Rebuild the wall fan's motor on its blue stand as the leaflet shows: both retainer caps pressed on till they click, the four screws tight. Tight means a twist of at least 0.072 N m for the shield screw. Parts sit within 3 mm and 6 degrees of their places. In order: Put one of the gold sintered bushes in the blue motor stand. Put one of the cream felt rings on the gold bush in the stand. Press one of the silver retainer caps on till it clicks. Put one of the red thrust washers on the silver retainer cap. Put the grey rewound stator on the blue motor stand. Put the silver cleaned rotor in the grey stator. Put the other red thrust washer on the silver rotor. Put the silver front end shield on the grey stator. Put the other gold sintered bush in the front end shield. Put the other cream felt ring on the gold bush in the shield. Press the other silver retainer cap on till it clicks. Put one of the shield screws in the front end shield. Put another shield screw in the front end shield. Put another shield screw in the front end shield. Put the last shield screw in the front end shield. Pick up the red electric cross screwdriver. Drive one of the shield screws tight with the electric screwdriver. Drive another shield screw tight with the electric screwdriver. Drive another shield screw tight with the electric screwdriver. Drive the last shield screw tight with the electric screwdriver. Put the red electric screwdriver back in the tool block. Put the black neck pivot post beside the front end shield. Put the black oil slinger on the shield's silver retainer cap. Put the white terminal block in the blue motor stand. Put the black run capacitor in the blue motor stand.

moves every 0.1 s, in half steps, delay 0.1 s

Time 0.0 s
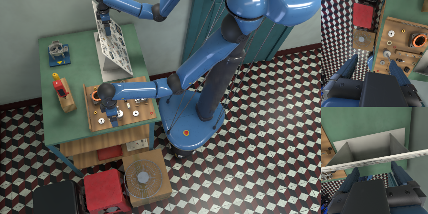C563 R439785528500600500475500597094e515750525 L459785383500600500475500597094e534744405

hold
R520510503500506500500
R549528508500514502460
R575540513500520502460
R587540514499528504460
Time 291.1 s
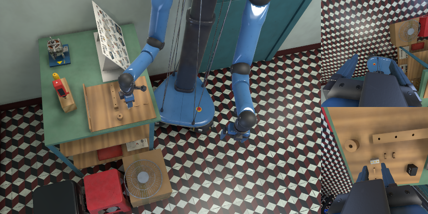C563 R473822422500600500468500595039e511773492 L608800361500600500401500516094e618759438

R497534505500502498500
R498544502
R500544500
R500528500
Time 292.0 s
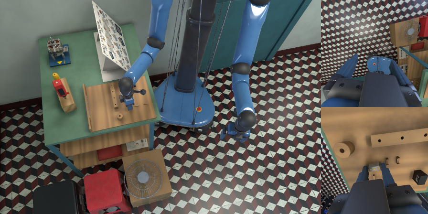C563 R473832423501600500469500595039e511774493 L608800361500600500401500516094e618759438

hold
hold
hold
hold
hold
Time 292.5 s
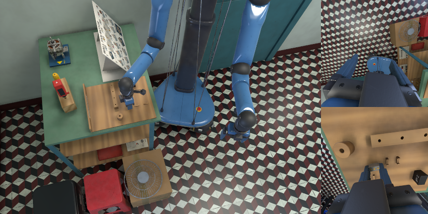C563 R473832422501600500469500595029e511774493 L608800361500600500401500516094e618759438

R500486500
R494470503
R467456512498500502500
R439446520
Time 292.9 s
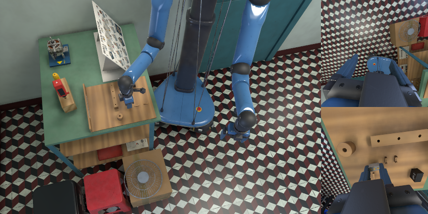C563 R470826423500600499469500595029e510774493 L608801361500600500401500516094e618759438

R420440530
R413440537498502502500
R411444539497502505500
R410448543497502507500
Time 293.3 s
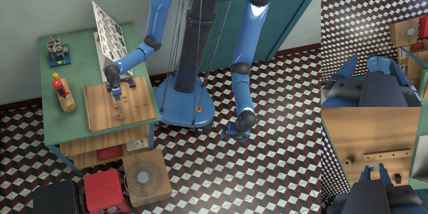C563 R452814431498600497469502595029e505773491 L608800361500600500401500516094e618759438

R408452546497500507500
R408456546497500507500
R406458546497502509500
R407460548498502511500
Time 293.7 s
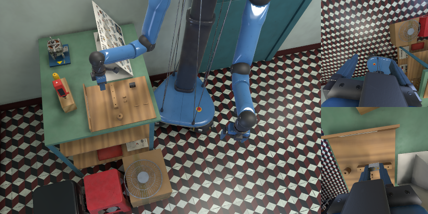C563 R431803441493600494470503595029e496771489 L608800361500600500401500516094e618759438

R407460552498502511500
R410458554497502509500
R415458561499502508500
R420458568501502508500
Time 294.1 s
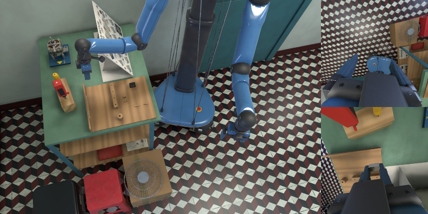C563 R413796451488599493471504596029e488768489 L608800361500600500401500516094e618759438

R427460573503502508500
R432464580503502506500
R435468586503502504500
R438472589504502501500
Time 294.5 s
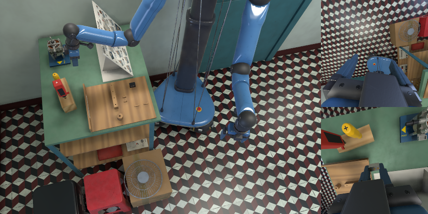C563 R397787468483598494472501596029e478764492 L608801361500600500401500516094e618759438

R442480593506502499500
R445488594506502497500
R447498596505502495500
R451508597505500493500
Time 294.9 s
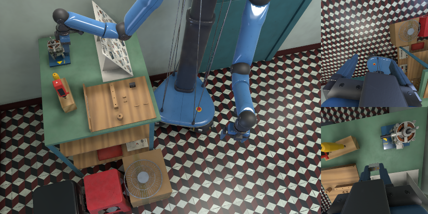C563 R383784492486599498473498596029e465757500 L608800361500600500401500516094e618759438

R455524595503500491500
R456540590502502489500
R463560579502502489500
R468578564500502490500
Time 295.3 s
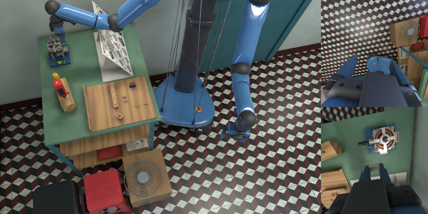C563 R374793512494600500474499597029e455750508 L608800361500600500401500516094e618759438

R477592544501500492500
R484594527501500494500
R492572512501500496500
R496546503
